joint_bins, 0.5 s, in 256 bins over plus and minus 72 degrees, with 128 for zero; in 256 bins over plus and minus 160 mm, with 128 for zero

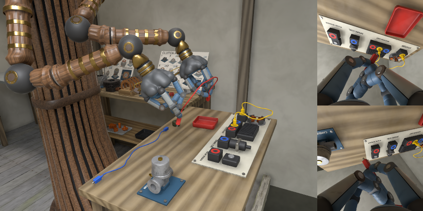R joints 78 20 -101 114 16 -76 -8, 650 -131 1001, 50 21 -84, 65 56 52, 0, tips 0 33 116, 10 0 176, 1 -8 151, -9 0 176. L joints -81 55 113 113 -28 -62 -74, 655 140 1001, 52 3 -85, -76 47 -45, 0, tips 0 -32 117, 10 0 175, 0 9 151, -10 0 175. Torso joints 592. Base. Camera 1027 -839 1323, -51 79 -34, 85 53 -5

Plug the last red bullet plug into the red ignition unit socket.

128 103 135 106 106 168 145 0 128 128 128 128 128 128 128 128 128 128 128 128 137 123 137 112 173 151 137 0 128 128 128 128 128 128 128 128 128 128 128 128 129 128 128 128
